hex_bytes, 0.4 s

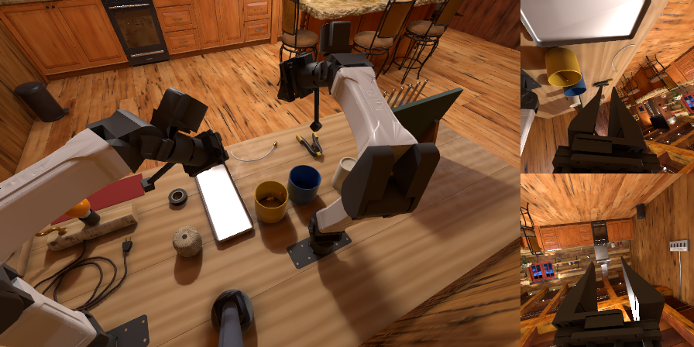R 78 339 595, -57 42 70, -77 4 -64, 45. L -143 411 370, 31 76 57, -38 -45 81, 17. Camera 641, 0 77 64, 100 0 0

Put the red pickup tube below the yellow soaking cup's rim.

8008008008008008006798547F67C78348207AFC67
